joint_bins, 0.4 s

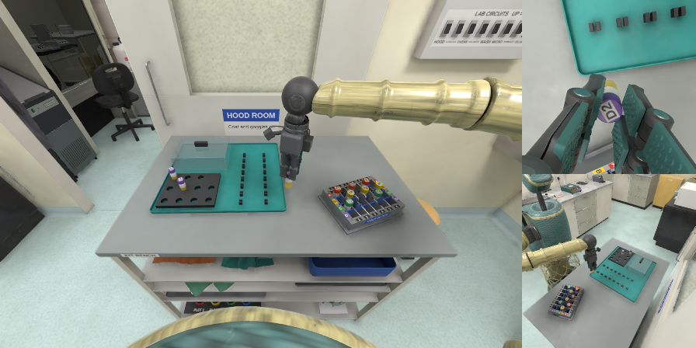R joints 111 31 83 114 107 85 6, 613 14 149, 1 1 -100, 97 -25 0, 19. Torso joints 558. Head 11 42. Camera 133 15 554, 73 14 -66, 19 -98 0

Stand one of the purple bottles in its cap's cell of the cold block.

133 168 127 148 128 136 110 35 128 128 128
